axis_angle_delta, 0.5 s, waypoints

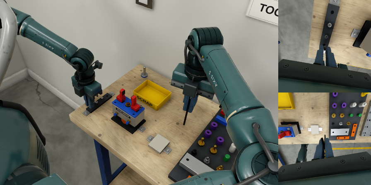R 496 -196 223, -2 0 -100, 20 -98 0, 4. L 424 169 41, -1 1 -100, 0 -100 -1, 9. Base. Camera 57 -368 707, 56 45 -69, 64 -77 2

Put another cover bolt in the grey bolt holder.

right position: -0.1 0.0 0.1; gripper: 0.0
left position: 0.0 0.3 -0.8; gripper: 0.0
base: 0.0 0.0 0.0
